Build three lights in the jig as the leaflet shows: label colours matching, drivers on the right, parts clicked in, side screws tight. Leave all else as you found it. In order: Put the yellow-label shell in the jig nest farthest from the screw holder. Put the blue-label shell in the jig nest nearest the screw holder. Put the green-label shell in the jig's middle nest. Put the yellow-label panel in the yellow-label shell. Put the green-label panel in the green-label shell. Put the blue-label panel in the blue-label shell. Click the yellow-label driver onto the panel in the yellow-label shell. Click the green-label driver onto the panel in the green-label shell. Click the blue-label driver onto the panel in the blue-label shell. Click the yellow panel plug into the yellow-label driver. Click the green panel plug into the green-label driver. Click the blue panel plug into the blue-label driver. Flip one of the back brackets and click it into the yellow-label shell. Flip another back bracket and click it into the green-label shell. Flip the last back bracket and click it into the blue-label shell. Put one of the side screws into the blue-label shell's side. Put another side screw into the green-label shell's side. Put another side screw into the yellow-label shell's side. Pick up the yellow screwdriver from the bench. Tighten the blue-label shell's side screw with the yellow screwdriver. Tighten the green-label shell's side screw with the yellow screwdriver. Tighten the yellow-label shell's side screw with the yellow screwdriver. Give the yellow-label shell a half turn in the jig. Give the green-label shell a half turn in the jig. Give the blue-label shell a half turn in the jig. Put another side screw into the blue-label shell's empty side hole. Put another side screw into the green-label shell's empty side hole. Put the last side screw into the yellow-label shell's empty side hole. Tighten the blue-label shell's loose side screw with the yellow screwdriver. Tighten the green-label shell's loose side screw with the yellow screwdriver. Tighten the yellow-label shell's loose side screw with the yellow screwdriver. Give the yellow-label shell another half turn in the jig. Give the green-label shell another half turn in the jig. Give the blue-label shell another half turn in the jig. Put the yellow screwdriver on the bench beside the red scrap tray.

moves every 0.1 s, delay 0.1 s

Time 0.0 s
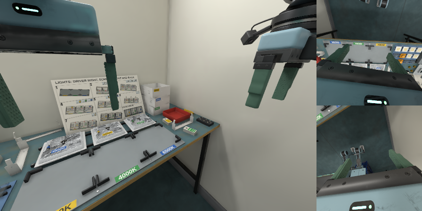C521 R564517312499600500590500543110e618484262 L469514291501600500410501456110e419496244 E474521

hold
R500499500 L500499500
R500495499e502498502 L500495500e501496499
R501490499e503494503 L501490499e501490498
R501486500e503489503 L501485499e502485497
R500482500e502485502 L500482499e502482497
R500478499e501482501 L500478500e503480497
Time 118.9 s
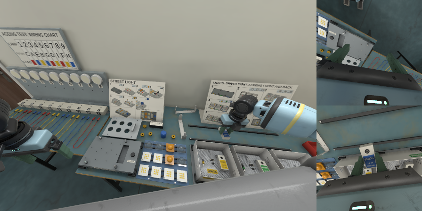C542 R599629341500600500600500496033e638559279 L409594292500600500401500486110e358543235 E492542

R548500475
R548500474500501500500
R549500475500502500500
R549500475
R549499475
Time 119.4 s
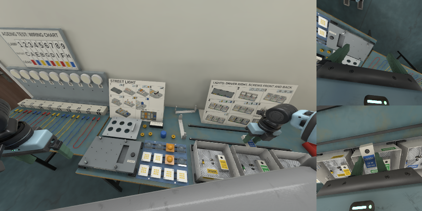C542 R629630326499600500600501493033e647546256 L409594292500600500401500486110e358543235 E492542

R549500474500501499500
R549500474500502499500e502486477
R548500475e501490479
R548500476500501500500e501493483
R549499475500501500500
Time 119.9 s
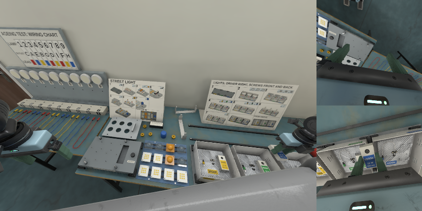C542 R653629313500600500600500491033e648539245 L410594291500600500401500486110e358543235 E492542

R549499475500502500500
R548502474
R548501475500501500500
R545504476500501499500
R532513484500501499500
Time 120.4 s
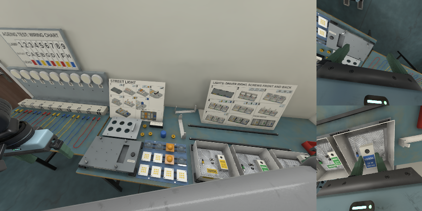C542 R679630300499600500599501488033e648537240 L409595293500600500401500486110e358543236 E492542

R515520492
R505515498
hold
hold
R499500500
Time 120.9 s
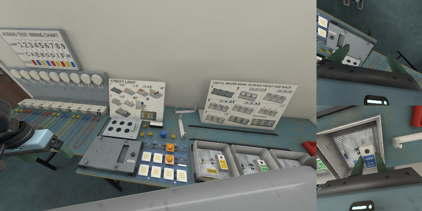C542 R685636297500600500599500488033e648540243 L409595293500600500401500486110e358543236 E492542

hold
hold
hold
R500511499500500501500
R500522499500501502500
R500524499
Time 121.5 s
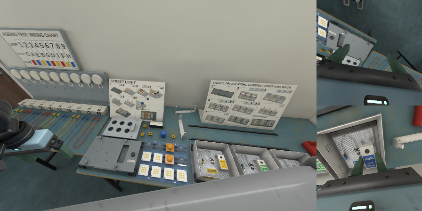C542 R685640296499600500599501488033e649541244 L409595293500600500401500486110e358543236 E492542

R501520500500500501500
R501516500
R500513499
R500511499
R499511499
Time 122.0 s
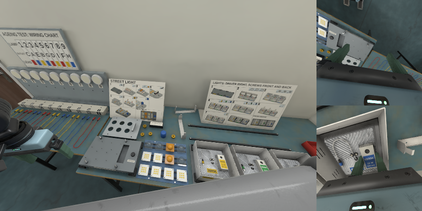C542 R686648296498600500599502487033e648546250 L409595293500600500401500486110e358543236 E492542

R499511500
R499510500
R499504500
R499498500
R499497499
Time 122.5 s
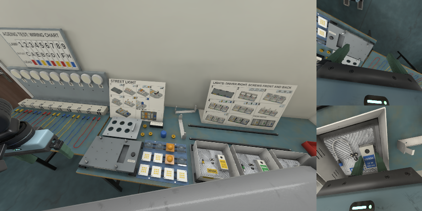C542 R686648296498600500599502487033e648546250 L409595293500600500401500486110e358543236 E492542

hold
hold
R500498500
hold
hold
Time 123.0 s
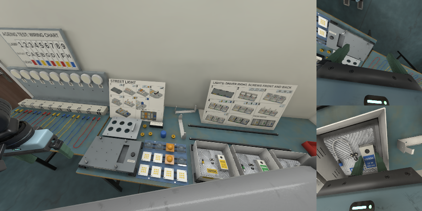C542 R685648296498600500599502487033e648545249 L409595293500600500401500486110e358543236 E492542

hold
R500502500
R500504500500500500510
R499503500500500500508
hold
hold
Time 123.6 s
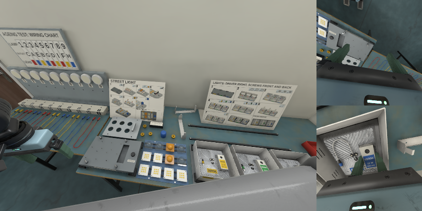C542 R686648296498600500599502487033e648545250 L409595293500600500401500486110e358543236 E492542

hold
hold
R500499500
R501488500
R501476500
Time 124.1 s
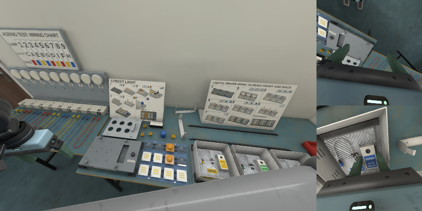C542 R685648296498600500599502488041e648544249 L409595293500600500401500486110e358543236 E492542

R500467500
R500464499e500488480
R500468500
R500477500
R500488500
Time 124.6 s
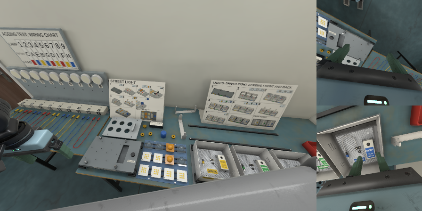C542 R685632296498600500599502487041e648539241 L409595292500600500401500486110e358543235 E492542

R500497500
hold
hold
B500499500
B499496497
B499491492
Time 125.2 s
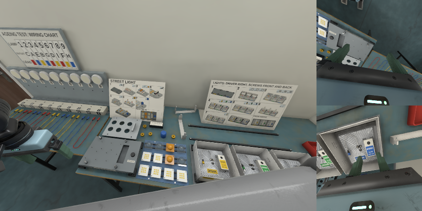C542 R686629296498600500599502487041e649538239 L410595292500600500401500486110e359543236 E492542

B498485486
B497480481
B496475476
B496471473
R501500500 B495467470
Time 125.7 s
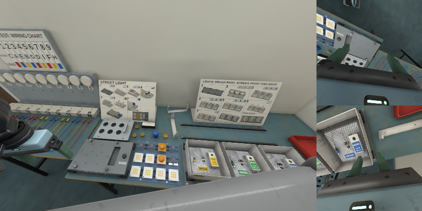C542 R686629296498600500599502487041e648538239 L410595292500600500401500486110e358543235 E492542

B495465468
B494465467
B494466468
B495467469
B496470471
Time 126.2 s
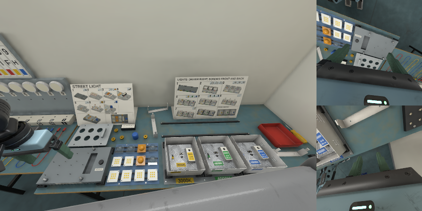C542 R685629296498600500599502487041e648538239 L409594292500600500401500486110e358543235 E492542

B496474475
B497478480
B498483485
B498490490
B499496495
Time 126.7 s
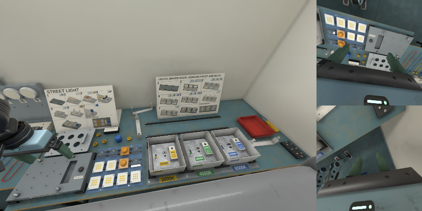C542 R685629296497600500599503487041e648538240 L409594292500600500401500486110e357543235 E492542

hold
hold
hold
hold
hold
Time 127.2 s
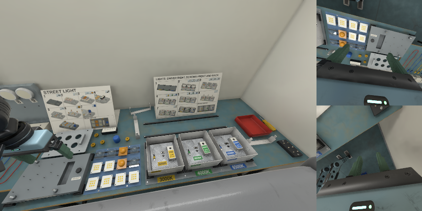C542 R686629296498600500599502487041e649538240 L409595292500600500401500486110e358543235 E492542

hold
hold
L508503502498508499460
L517507504497517498460
L522509507496522498460
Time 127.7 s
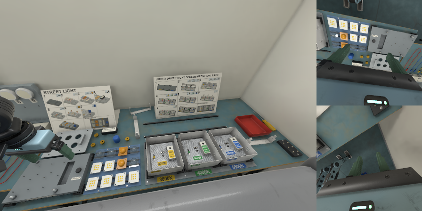C542 R686629296498600500599502487041e648538240 L412595293501600498400501494101e358543237 E492542

L524510508495525497460
L525510507495526497460
L525510506495526497460
L526510507495526496468
L526511507495527496500e514502531
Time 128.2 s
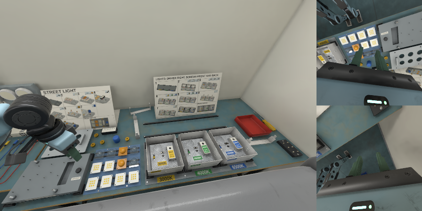C542 R686629296498600500599502487041e648538240 L426601297504599487411509544022e364545257 E492542

L526510507496526495500e515502529
L525510507496526494500e516504528
L525510507495526494500
L525510507496526494500
L526509507496525493500
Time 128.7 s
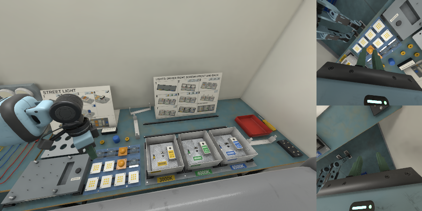C542 R686629295498600500599502487041e648538239 L440607301505597476444522580018e374548272 E492542

L526510507496525492500
L526510507496525491500
L525510507496525491500
L525510507496525491500
L525510507496525490500e524509519
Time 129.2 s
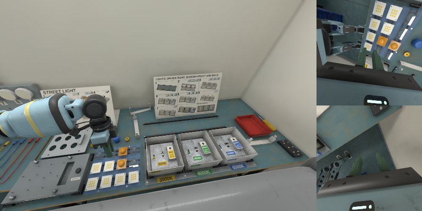C542 R686629295498600500599502487041e648538239 L453612304506594466486534593018e383553282 E492542

L525510507496525489500
L526510507497524489500
L526510507497524488500
L525510507496524488500
L525510507496523488500
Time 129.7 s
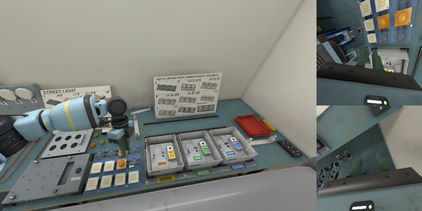C542 R686629296498600500599502487041e648538240 L466617309508590456536538585018e396559292 E492542

L526510508497523487500
L526509508497523486500
L525509507497523485500e528509509
L525510507497523485500
L525510507497522485500
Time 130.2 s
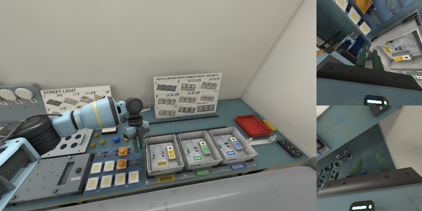C542 R686629296498600500599502487041e648538240 L481623313509583446580527554018e415567299 E492542

L525510507497522485500
L525510507497522484500
L524516507497521484500
L522524506498518486500
L514528504499512492500
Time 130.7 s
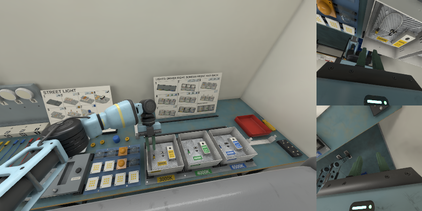C542 R686629296498600500599502487041e648538240 L493630317509577437598505520018e430573301 E492542

L506528502500505497500
L501519501
hold
hold
hold
hold
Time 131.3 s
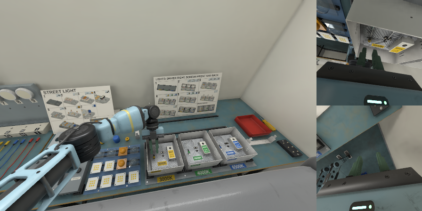C542 R686629296498600500599502487041e648538240 L496639318508577436599500513018e440578299 E492542

L498512499499501500500
L497524497
L498525497499501500500e509508496
L498519499e508504498
L499510500
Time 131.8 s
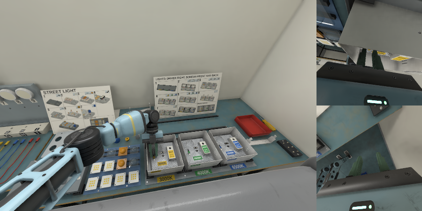C542 R686629296498600500599502487041e648538240 L495648317507576435599500512018e442581298 E492542

hold
hold
L500501500500500500482
hold
hold
hold
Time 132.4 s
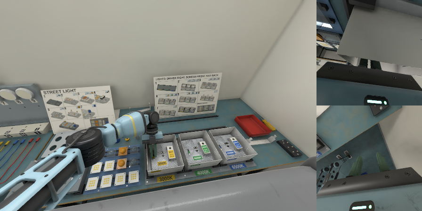C542 R686629296498600500599502487041e648538240 L495649317507576435599500512009e444582298 E492542

hold
hold
L503489502
L504478505502500500500
L504481506510502499500
L504492504517503499500
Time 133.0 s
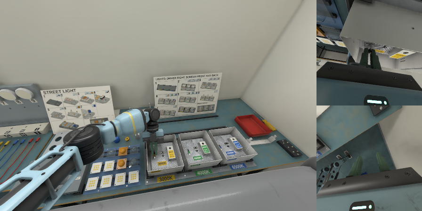C542 R685629296498600500599502487041e648538240 L496644318507578438599500511008e442580299 E492542

L504498504522503499500
L504500504524503499500
L505501504525504498500e478489502
L505500504525504498500e482488502
L505500505525504499500
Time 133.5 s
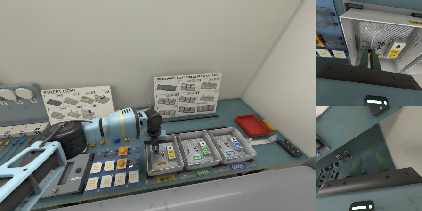C542 R686629296498600500599502487041e648538240 L498643320506597475600495503008e429575300 E492542

L505500504524504499500
L505499504524504498500
L505498505525504498500
L505498505525504499500
L505497504525504499500
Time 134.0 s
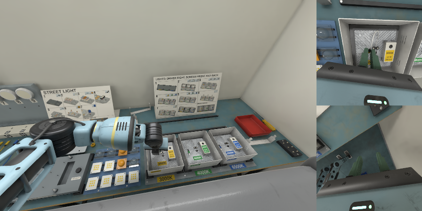C542 R686629296498600500599502487041e648538240 L501643323508597521600494493008e423571300 E492542

L505496504525504499500
L506496504525504499500
L506495504525504499500
L506495503524504498500
L505495503520503498500
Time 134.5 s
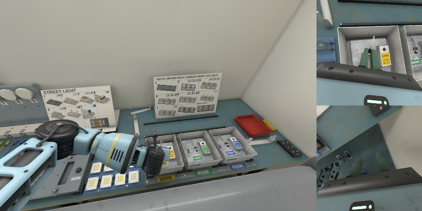C542 R685629296498600500599502487041e648538240 L504640325513575565598498482008e425574299 E492542

L503496502516502499500
L502498501
L501500500503500500500
hold
hold
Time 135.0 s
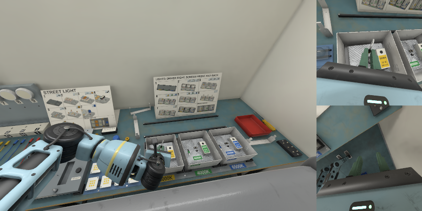C542 R685629296498600500599502487041e648538240 L505639326515564575598500480008e426576299 E492542

hold
hold
hold
L499500501
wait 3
L511500501
L522500502
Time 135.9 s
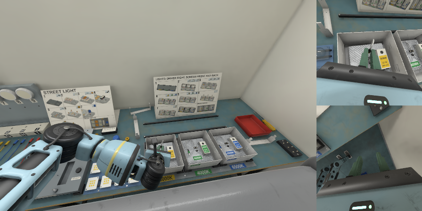C542 R686629296498600500599502487041e648538240 L505639326515564575598500480008e428577299 E492542

L527499503500500501500
L525500503
L517503502
L509506501
hold
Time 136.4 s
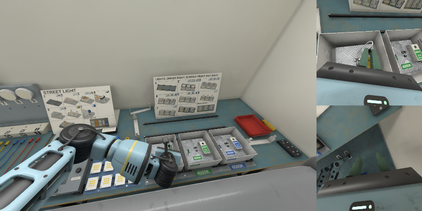C542 R685629296498600500599502487041e648538240 L516640327514565575598501480008e437578299 E492542

L501501500
hold
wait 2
L500504500
L500508500
L500506500
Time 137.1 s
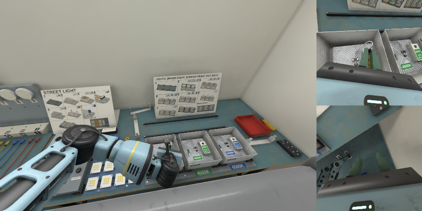C542 R686629296498600500599502487041e648538240 L517641327514565575598501480008e438580299 E492542

hold
L499503500
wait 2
L499507500
L499511500
L499511500
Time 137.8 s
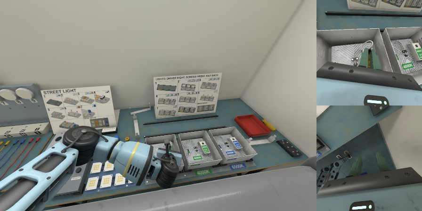C542 R685629296498600500599502487041e648538240 L517642328515564576598501480008e439580298 E492542

L499507500
L499501500
L499497500
L499496500
L500496500
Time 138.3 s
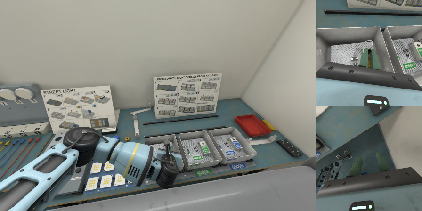C542 R685629296498600500599502487041e648538240 L517644327515565575598501480008e438581298 E492542

hold
hold
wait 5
L501501500
L501503500500500500516
hold
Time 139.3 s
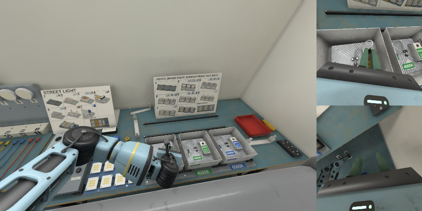C542 R686629296498600500599502487041e648538240 L517643328514565575598501480008e439581298 E492542

hold
hold
L499499498
L498492490e499494503
L496482483
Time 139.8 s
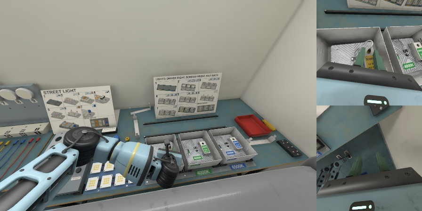C542 R685629296498600500599502487041e648538240 L517643327515565575598501480024e439581298 E492542

L497471484
L497464490
L498467495
L500475499
L501487500
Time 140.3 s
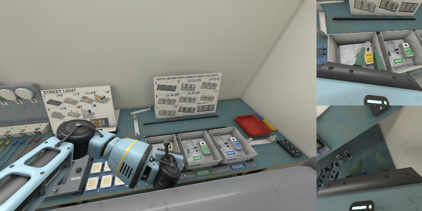C542 R686629296498600500599502487041e648538240 L516628321515565575598501480024e437574301 E492542

L500496500
hold
hold
B500500497
B500500486
B500501472
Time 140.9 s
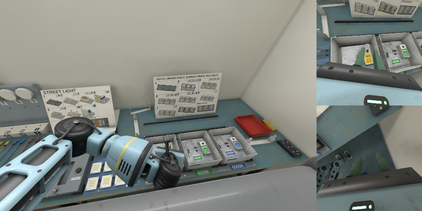C542 R686629296498600500599502487041e648538240 L516625321514565575598501480024e437572301 E492542

B500501457
B500501446
B500501436
B500501431
B501501427
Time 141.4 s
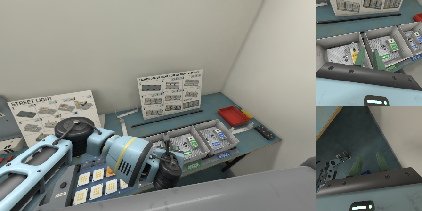C542 R686629296498600500599502487041e648538240 L516625321514565575598501480024e437572301 E492542

B501501428
B500501432
B500501440
B500500449
B500500461
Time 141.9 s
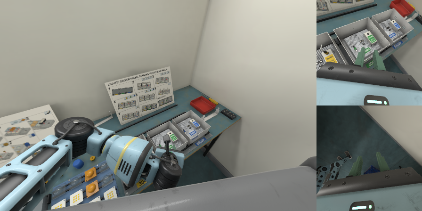C542 R685629296498600500599502487041e648538237 L516625321514565575598501480024e438572303 E492542

B500500475
hold
hold
hold
hold
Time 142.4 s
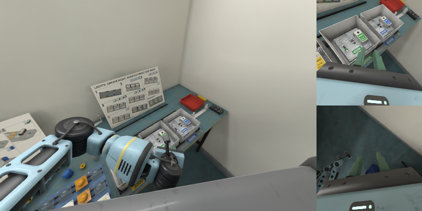C542 R685629296498600500599502487041e648538240 L516625321514565575598501480024e437572301 E492542

hold
L496502502493497498494
L492504505485494497500
L488505507480491496500
L487505507477490495500
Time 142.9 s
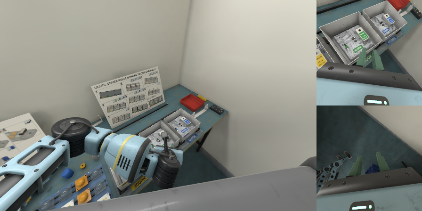C542 R685629296498600500599502487041e648538240 L514626322512574566599496487018e432573301 E492542

L488504507476490494500
L488504507476490494500
L488504506476490494500
L488503506476490494500
L489503506476490495500
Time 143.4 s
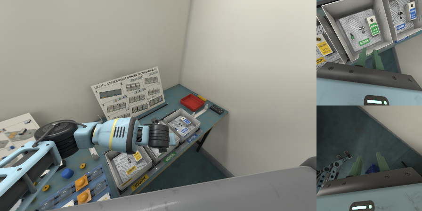C542 R686629296498600500599502487041e648538240 L507628325512595530598484511018e424574299 E492542

L488502507476490495500
L489502506476490495500
L489502506477490495500
L489501506477490494500
L489500507476490494500
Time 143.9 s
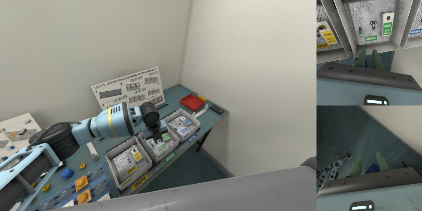C542 R686629296498600500599502487041e648538240 L502629328519598493593484535018e422576298 E492542

L490500507476490495500
L490500507476490495500
L490506507477490495500
L491515507479491495500
L495523504487495497500
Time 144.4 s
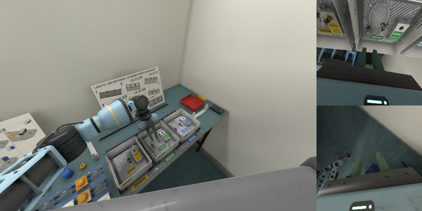C542 R685629296498600500599502487041e648538240 L496630332534583457582495557018e427579298 E492542

L498526501495498499500
R500500500 L500517500
hold
L500501501
hold
